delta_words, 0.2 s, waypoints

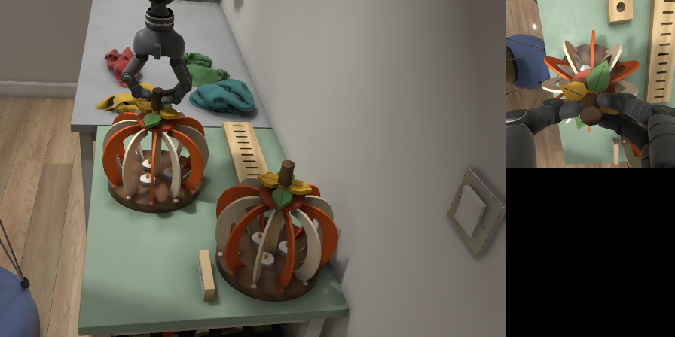R -147 584 1084, 0 100 0, 100 0 6, 20, tips 0 -24 158, 15 19 160, -15 19 160. Base. Camera 830, 8 57 82, 99 -13 0

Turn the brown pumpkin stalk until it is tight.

R left 1 cw 12 close 15t500503499i500497499m500497499 B500500500
